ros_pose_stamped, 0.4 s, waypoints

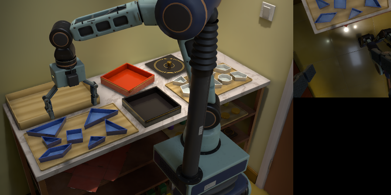R 248 395 1150, 0 0 -100, 0 -100 0, 138. Base. Camera -638 641 1830, 70 -42 -58, -51 -86 1
pose: {position: {x: 0.2482, y: 0.3947, z: 1.1495}, orientation: {x: 1.000, y: 0.000, z: 0.000, w: 0.000}}
gripper: {position: 0.1380}
base: {forward: 0.0000, left: 0.0000, turn_left: 0.000}

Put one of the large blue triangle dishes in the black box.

pose: {position: {x: 0.2480, y: 0.3950, z: 1.1495}, orientation: {x: 1.000, y: 0.000, z: 0.000, w: 0.000}}
base: {forward: 0.0017, left: 0.0250, turn_left: 0.023}
